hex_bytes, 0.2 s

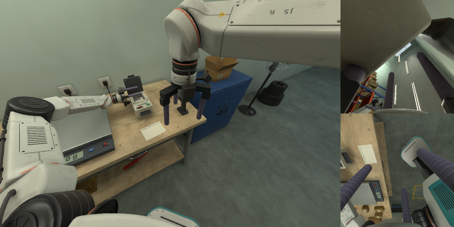R 37 286 296, 0 100 0, 96 0 -29, 116. L -239 493 721, 88 4 47, -39 -50 77, 90. Camera 630, 0 70 71, 100 0 0

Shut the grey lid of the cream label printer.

8008008008008008000007DE80A7FC7FC8147F2388
